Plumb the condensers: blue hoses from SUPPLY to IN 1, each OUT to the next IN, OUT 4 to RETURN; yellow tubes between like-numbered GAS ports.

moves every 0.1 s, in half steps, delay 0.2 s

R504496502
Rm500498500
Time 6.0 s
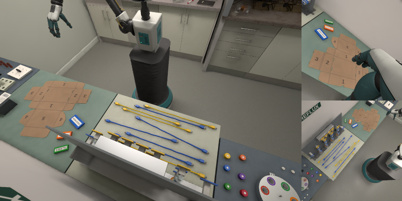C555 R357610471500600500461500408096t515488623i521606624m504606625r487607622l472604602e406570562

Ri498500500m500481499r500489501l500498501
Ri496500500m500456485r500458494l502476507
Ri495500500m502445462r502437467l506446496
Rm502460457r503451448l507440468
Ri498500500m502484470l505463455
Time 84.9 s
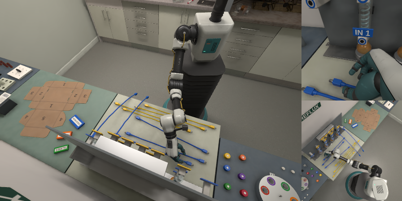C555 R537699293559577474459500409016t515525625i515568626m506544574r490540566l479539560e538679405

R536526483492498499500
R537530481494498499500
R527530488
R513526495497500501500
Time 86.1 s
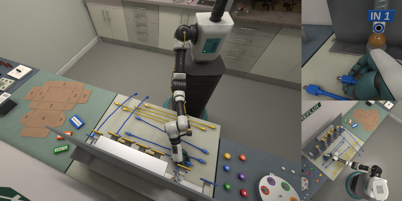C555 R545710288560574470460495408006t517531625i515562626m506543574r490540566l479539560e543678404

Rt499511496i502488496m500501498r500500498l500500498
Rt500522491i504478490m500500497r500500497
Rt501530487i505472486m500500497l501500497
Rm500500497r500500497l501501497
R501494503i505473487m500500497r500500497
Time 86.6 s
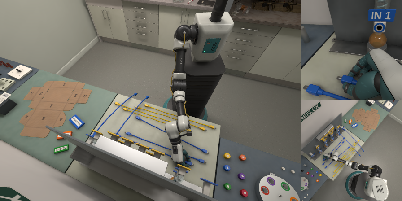C555 R545710288560574470460495408003t517533624i516559625m507544573r491540565l479539559e543678403

R501476503m500500497r500500497l500500498
R501452503t501524490i503477489m500500497r500500497l500500498
R499430502t501516494i502485494m500500497l500500498
R497416503499502502500t501513496i501488496m500500497r499500497l500501498
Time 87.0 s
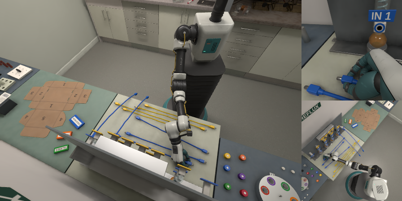C555 R545709288560574470460495408002t517534624i517558625m507544569r491540561l479540555e543678404

R490404507500504504500m500500497l500501498
R487396510500506509500m500500497r500501498l500501498
R482392512501510512500t501515495i502485494m500501498
R479392513502510514500t502518494i503482493r500502499l500501499
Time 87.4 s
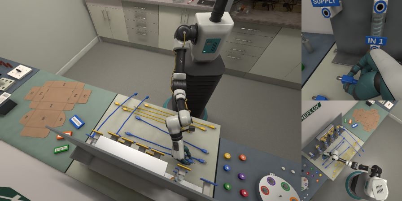C555 R544693288558575469459494409003t516534624i516559625m507544565r490540558l479541553e543677402

R476390514502510516500t502521492i504479491m500501499
R475388513502512516500t503524490i505477489
R476390514502512514500t503527489i505474488r499502499
R476388514501510513500t503528488i505473487
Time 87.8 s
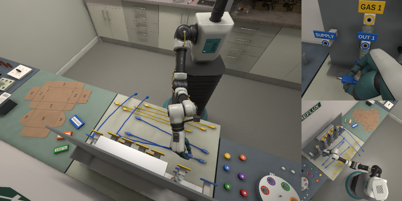C555 R538670290548581466453490412003t517534624i516559625m507545563r490542556l478542551e543672398

R476392514501510513500t502520492i504481492l500500499
R475392513501512513500t501513496i502488496
R476390515503512512500
R477390518504512511500
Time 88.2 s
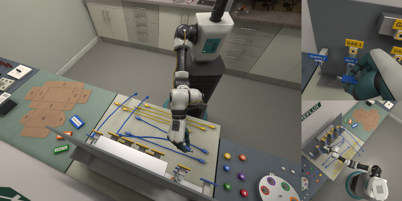C555 R532647293536585463447486417003t517534624i517559625m507545563r490543556l478542551e544662390

R476392520502512510500
R476394524500514511500
R473394532499516513500
R475398541501520513500
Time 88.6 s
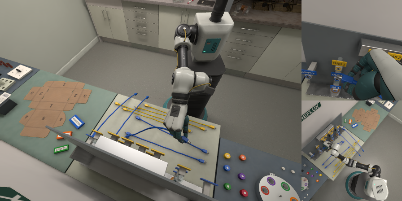C555 R526625296526588461440483421004t517534624i516559625m507545562r489544556l478542550e544648383

R477408551500526515500
R480422561498530519500t502515495i503485495
R483444569496532518500t502518494i503482493
R489468574496532518500t502521492i503479491
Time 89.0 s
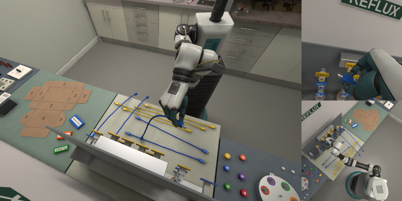C555 R519604304512590458431477431003t517534624i516559625m507545562r489544556l478542550e546635379

R490490581499534517500t502524490i504476489
R493510584500536515500t502527489i505474488
R494526587499536513500t502528487i505472486
R495540590500536509500
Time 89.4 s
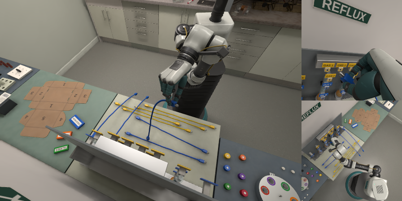C555 R515596320489589456420466450003t518534624i516559625m507545562r489544556l478542550e552635380

R495552590503536508500t502528488i505472486
R495562590504538506500t502527488
R494568583504536502500
R489576574503536499500
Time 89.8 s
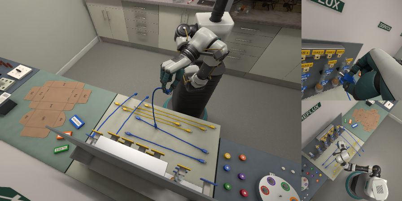C555 R513604338472588461412460473002t518535624i517559625m507545562r489544556l478542550e559647384

R483586558501534498500
R475596537499530497500
R466598507495526498500
R461594479489520495500t500523491i504476490
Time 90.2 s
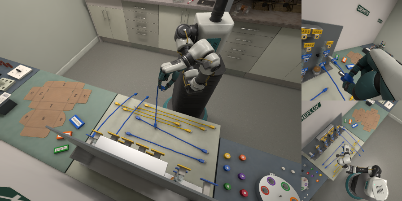C555 R510621354463588470408460496002t519535624i516559625m507545562r489544556l478542550e562662392

R459586458486514492500t499515495i503484494
R457582448485512489500t499514495i502485494
R456578446484512486500t499517494i501481492
R456576446482510486500t501520492i503479491
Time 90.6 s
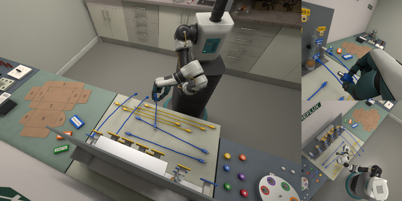C555 R501641351462587469407464513003t519534624i518559626m507545562r489544556l478542550e553676401

R454574447482510486500t501524490i504476489
R454574447482512486500t502526489i505473488
R454574447482514486500t502528488i503471486
R453576444480514485500i503471485
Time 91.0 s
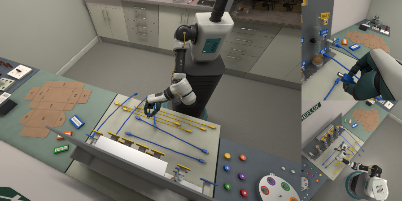C555 R491659338468587462406476524003t518534624i518559625m507545562r489544556l478542550e542680406

R453572444480512485500t504528488
R455568443481510487500i505472486
R459558440485508489500
R466544443490506493500
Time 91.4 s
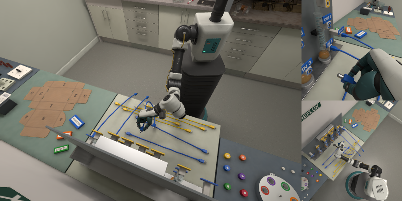C555 R480676325474584453407491536003t516534624i516559625m507545562r489544556l478542550e534679406

R476526450
R484510458496500498500
R490496467
R495494481
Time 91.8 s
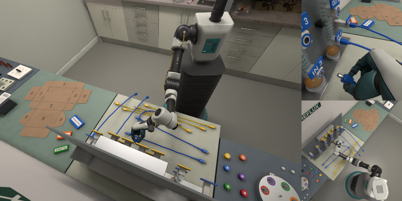C555 R472687313476582449409499541003t517534624i516559625m507545562r489544556l478542550e531673401

Rt504524490i504477489
Rt503516494i502485494
Rt502513496i502488496
R502494501
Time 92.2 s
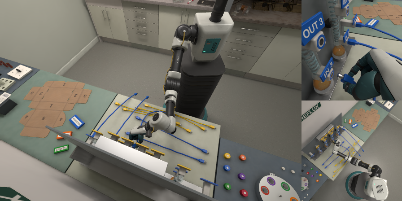C555 R470688308477582448409500541003t517534624i516559625m507545562r489544556l478542550e530668397

hold
hold
R503496503
hold
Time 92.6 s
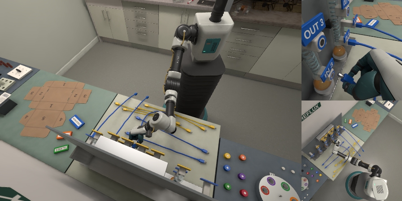C555 R471688308477582448409500540003t518534624i516559625m507545562r489544556l478542550e530668397

hold
hold
hold
hold
Rt500512496
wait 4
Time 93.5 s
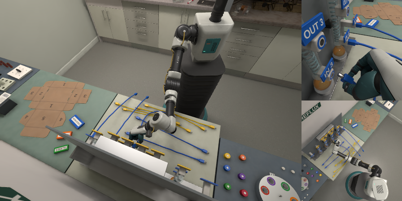C555 R471688308477582448409500540003t518534624i516560625m507545562r489544556l478542550e530668397

hold
hold
hold
hold
hold
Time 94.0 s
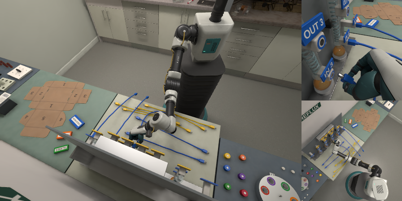C555 R471688308477582448409500540003t518534624i516560625m507545562r489544556l478542550e531668397

hold
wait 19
Rt499512496i502486495
hold
hold
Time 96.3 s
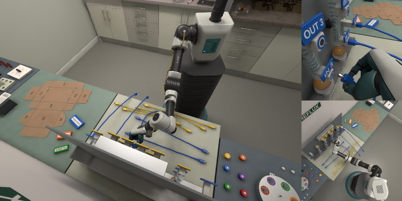C555 R471688308477582448409500540003t518534624i516560625m507545562r489544556l478542550e530668397

hold
hold
hold
hold
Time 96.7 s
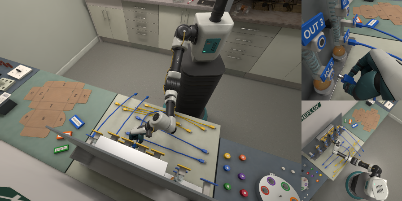C555 R471688308477582448409500540004t516534624i516559625m507545562r489544556l478542550e530668397

hold
hold
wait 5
Rt502513496
hold
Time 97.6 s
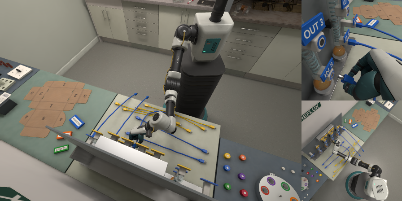C555 R471688308477582448409500540004t516533624i516559625m507545562r489544556l478542550e530668397

hold
hold
hold
hold
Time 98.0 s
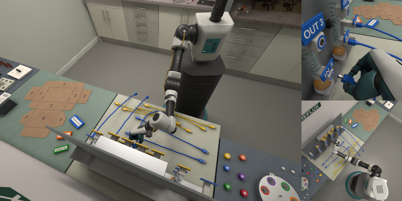C555 R471688308477582448409500540004t517533624i516559625m507545562r489544556l478542550e530668397

hold
hold
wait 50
R497478507503500503500
R489458515505502504500
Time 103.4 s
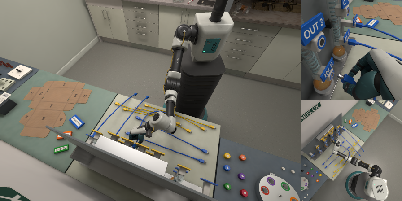C555 R471688308477582448409500540004t517533624i516559625m507545562r489544556l478542550e530668397

R482436521507502505500
R478424525510502507500
R476418529511502509500
R477416532511502509500
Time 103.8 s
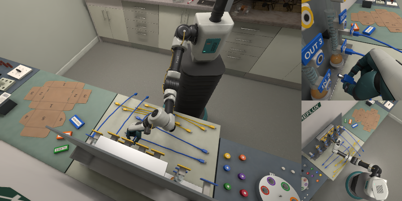C555 R467678311474583451409495541004t517533624i516559625m507545562r489544556l478542550e529667396

R481416533509502509500
R487414534509500509500
R492418538510500511500
R496416540510502511500
